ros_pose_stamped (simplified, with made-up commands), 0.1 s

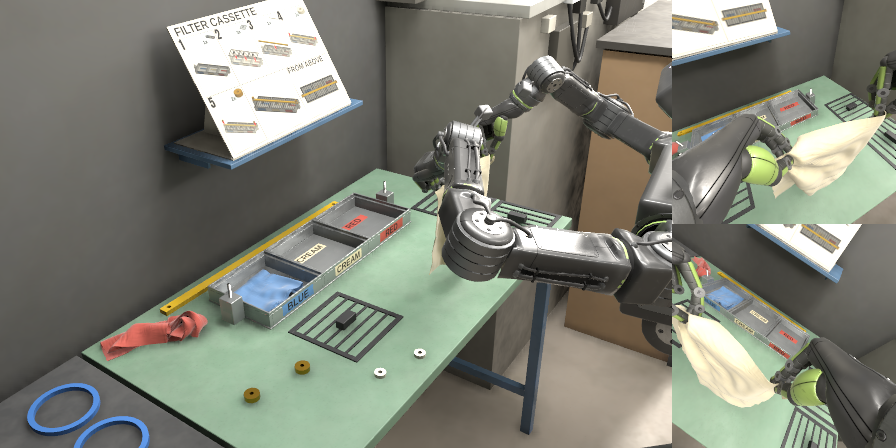R 470 -160 284, 0 21 -98, 100 4 0, 0, tips 14 42 125, 26 46 124, 7 51 126, -10 43 56, -22 42 51. L 493 29 277, -11 -46 -88, -97 22 0, 0, tips 17 -45 122, 24 -58 125, 7 -55 124, -10 -42 56, -22 -42 51. Base. Camera -11 1257 915, 47 -74 -48, -85 -52 -5
right_pose: {position: {x: 0.4703, y: -0.1602, z: 0.2837}, orientation: {x: -0.689, y: -0.717, z: -0.074, w: 0.074}}
right_gripper: {position: 0.0000}
right_thumb: {thumb_x: 0.0142, thumb_y: 0.0420, thumb_z: 0.1248}
right_index: {index_x: 0.0257, index_y: 0.0461, index_z: 0.1243}
right_middle: {middle_x: 0.0069, middle_y: 0.0509, middle_z: 0.1258}
right_ring: {ring_x: -0.0100, ring_y: 0.0428, ring_z: 0.0557}
right_little: {little_x: -0.0218, little_y: 0.0419, little_z: 0.0508}
left_pose: {position: {x: 0.4925, y: 0.0289, z: 0.2769}, orientation: {x: 0.605, y: -0.759, z: 0.148, w: 0.190}}
left_gripper: {position: 0.0000}
left_thumb: {thumb_x: 0.0173, thumb_y: -0.0453, thumb_z: 0.1217}
left_index: {index_x: 0.0236, index_y: -0.0582, index_z: 0.1249}
left_middle: {middle_x: 0.0066, middle_y: -0.0548, middle_z: 0.1240}
left_ring: {ring_x: -0.0097, ring_y: -0.0425, ring_z: 0.0558}
left_little: {little_x: -0.0220, little_y: -0.0419, little_z: 0.0508}
base: {forward: 0.0000, left: 0.0000, turn_left: 0.000}

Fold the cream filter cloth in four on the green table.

right_pose: {position: {x: 0.4702, y: -0.1603, z: 0.2838}, orientation: {x: -0.689, y: -0.717, z: -0.074, w: 0.074}}
right_thumb: {thumb_x: 0.0184, thumb_y: 0.0722, thumb_z: 0.1104}
right_index: {index_x: 0.0193, index_y: 0.0353, index_z: 0.1194}
right_middle: {middle_x: 0.0051, middle_y: 0.0360, middle_z: 0.1171}
right_ring: {ring_x: -0.0102, ring_y: 0.0430, ring_z: 0.0553}
right_little: {little_x: -0.0214, little_y: 0.0417, little_z: 0.0513}
left_thumb: {thumb_x: 0.0179, thumb_y: -0.0653, thumb_z: 0.1117}
left_index: {index_x: 0.0209, index_y: -0.0462, index_z: 0.1204}
left_middle: {middle_x: 0.0056, middle_y: -0.0451, middle_z: 0.1189}
left_ring: {ring_x: -0.0098, ring_y: -0.0419, ring_z: 0.0562}
left_little: {little_x: -0.0217, little_y: -0.0419, little_z: 0.0508}
base: {forward: 0.0000, left: 0.0001, turn_left: 0.000}
